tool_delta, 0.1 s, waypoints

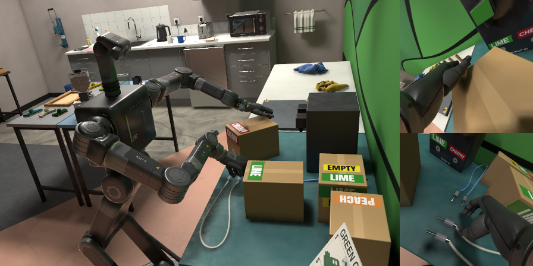R 66 801 1271, 7 98 18, 98 -3 -21, 33, tips 15 23 124, 24 70 125, 6 71 125, -10 40 66, -21 39 59. L 224 722 1603, 26 96 6, -94 26 -22, 0, tips 64 -96 80, 23 -78 104, 5 -84 111, -13 -74 104, -32 -69 91. Base. Camera 857, -5 42 91, 99 13 0

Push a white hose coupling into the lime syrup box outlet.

R500500500500500500499t500500500i500499501m500500500r500500501l501500501 L508495462501500501500t501500499i500505499m500500500r502502499l500500500 B500500500
